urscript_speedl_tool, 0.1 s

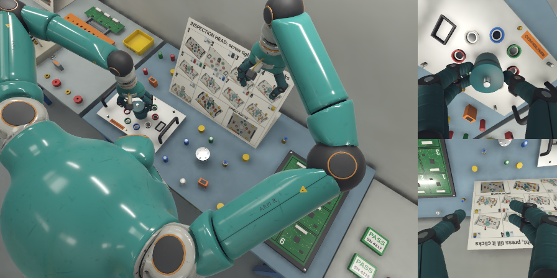R 149 577 431, 0 100 0, -81 0 59, 66, tips 0 -42 146, 12 41 147, -12 41 146. L -240 828 520, 0 100 0, -100 0 -5, 41, tips 0 30 145, 12 -28 146, -12 -28 146. Base. Camera 897, 2 90 43, 100 -2 0

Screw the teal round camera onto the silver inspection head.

speedl(in_tool([0.000, 0.000, 0.000, 0.00, 0.00, 0.00]), a=5) # right
rq_move(122) # right
set_thumb([0.000, 0.000, 0.000]) # right
set_index([0.000, 0.000, 0.000]) # right
set_middle([0.000, 0.000, 0.000]) # right
speedl(in_tool([0.000, 0.000, 0.000, 0.00, 0.00, 0.00]), a=5) # left
rq_move(164) # left
set_thumb([0.000, 0.011, 0.001]) # left
set_index([0.000, -0.016, 0.001]) # left
set_middle([0.000, -0.015, 0.001]) # left
set_base([0.000, 0.000, 0.00])
